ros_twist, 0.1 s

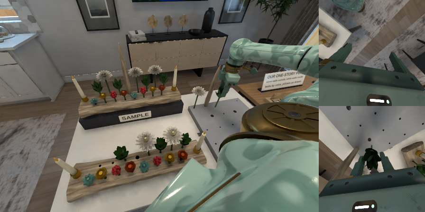R 257 -649 209, 0 -1 -100, -64 77 -1, 46. L 326 424 309, 0 0 -100, 0 100 0, 110. Base. Head -43 44. Camera 106 -56 605, 52 -49 -70, -68 -73 0

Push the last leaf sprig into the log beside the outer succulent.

right_twist: {linear: {x: 0.099, y: 0.223, z: -0.006}, angular: {x: 0.00, y: 0.00, z: 0.00}}
right_gripper: {position: 0.041}
left_twist: {linear: {x: 0.000, y: 0.000, z: 0.000}, angular: {x: 0.00, y: 0.00, z: 0.00}}
left_gripper: {position: 0.110}
cmd_vel: {linear: {x: 0.000, y: 0.000}, angular: {z: 0.00}}
head: {pan: 0.00, tilt: 0.00}
